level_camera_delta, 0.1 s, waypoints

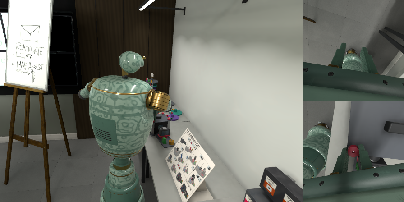R 46 764 1564, 0 100 0, 76 0 65, 24. L -488 735 1765, 0 100 0, 97 0 24, 35. Base. Camera 919, 1 35 94, 100 -4 0

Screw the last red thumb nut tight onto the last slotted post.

R501500501500511500488 L501501500500500500500 B500500500
